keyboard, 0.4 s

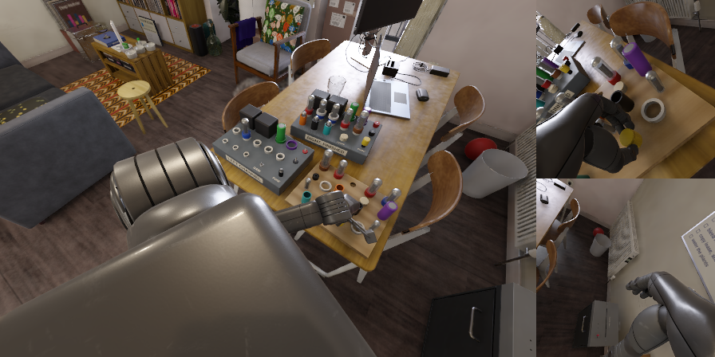R 597 117 33, 0 100 0, 85 0 53, 96, tips 15 -12 123, 21 106 124, 4 106 125, -13 107 122, -28 104 102. L 240 653 297, 0 100 0, -73 0 -68, 19, tips 15 -30 124, 24 -64 125, 6 -64 125, -10 -40 64, -21 -39 57. Base. Head 58 54. Camera 1452, 0 81 58, 100 0 0

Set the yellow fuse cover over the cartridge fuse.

L> a55 r45 w49 q11 x15 thumb 0 1 0 index -1 2 0 middle -1 1 0 ring 0 0 -4 little 0 -1 -2
